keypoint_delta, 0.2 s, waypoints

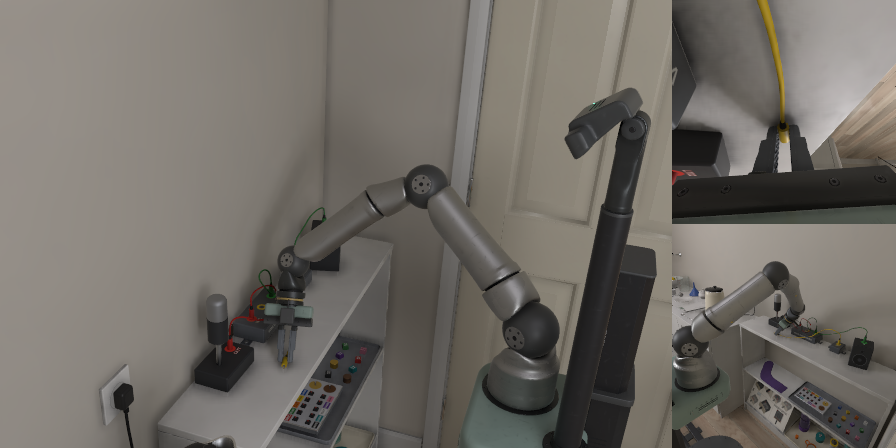R -84 1052 1438, -5 84 -54, 100 1 -8, 12. Camera 1069, 1 44 90, 100 -3 0

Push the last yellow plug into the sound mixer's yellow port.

R500497498512502503488502505
